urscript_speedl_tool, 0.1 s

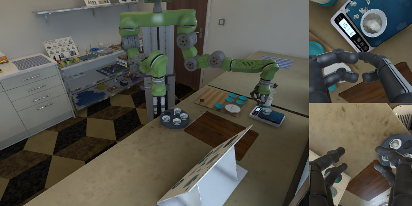R 1 523 774, 0 100 0, 3 0 100, 57, tips 18 -37 146, 18 36 147, -18 36 147, -18 -36 146. L 642 664 982, 0 100 0, 12 0 -99, 0, tips 0 0 147, 18 -11 108, -18 -11 108, -18 12 109. Base. Camera 759, -2 54 84, 100 5 0

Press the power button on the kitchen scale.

speedl(in_tool([0.000, 0.000, 0.000, 0.00, 0.00, 0.00]), a=5) # right
rq_move(140) # right
set_thumb([0.000, 0.000, 0.000]) # right
set_index([0.000, 0.000, 0.000]) # right
set_middle([0.000, 0.000, 0.000]) # right
set_ring([0.000, 0.000, 0.000]) # right
speedl(in_tool([0.029, -0.008, 0.040, -0.03, 0.01, 1.28]), a=5) # left
rq_move(255) # left
set_thumb([0.000, 0.000, 0.000]) # left
set_index([0.000, 0.000, 0.000]) # left
set_middle([0.000, 0.000, 0.000]) # left
set_ring([0.000, 0.000, 0.000]) # left
set_base([0.000, 0.000, 0.00])
